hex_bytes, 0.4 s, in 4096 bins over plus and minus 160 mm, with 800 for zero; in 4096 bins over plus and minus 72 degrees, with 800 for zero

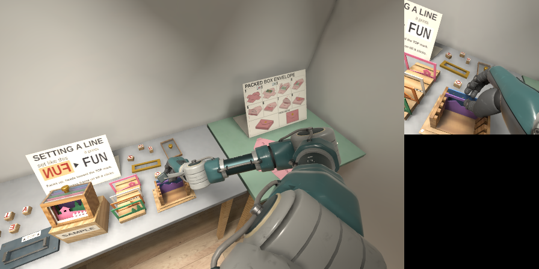R -130 652 396, -36 93 0, -33 -12 94, 8, tips 15 35 125, 24 59 126, 7 59 125, -10 42 58, -22 41 52. Base. Camera 775, 0 72 70, 100 0 0

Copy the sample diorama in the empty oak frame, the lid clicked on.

B4969A8AE82D7CD7C7E6380080080080080C7FF8008008008027D983F7F97F2824800800800
